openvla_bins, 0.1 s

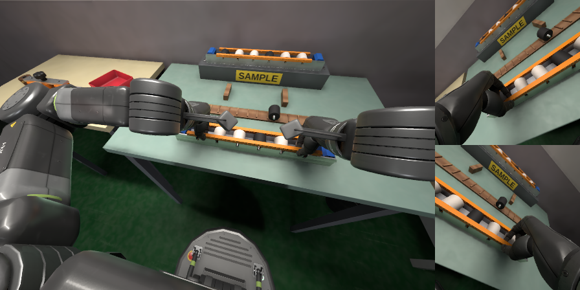R 218 10 382, 5 53 85, 23 -83 50, 0, tips 15 37 124, 16 57 125, 6 45 63, -10 43 56, -22 41 51. L -39 -34 427, 6 52 85, -22 84 -50, 0, tips 15 -35 124, 16 -55 126, 7 -45 63, -10 -43 56, -22 -42 51. Base. Camera 388, -4 -57 -82

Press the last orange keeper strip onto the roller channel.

127 129 130 128 128 128 0 128 128 128 128 128 128 128 128 128 128 128 128 128 128 128 128 129 129 128 128 128 1 128 128 128 128 128 128 128 128 128 128 128 128 128 128 128 128 128 128
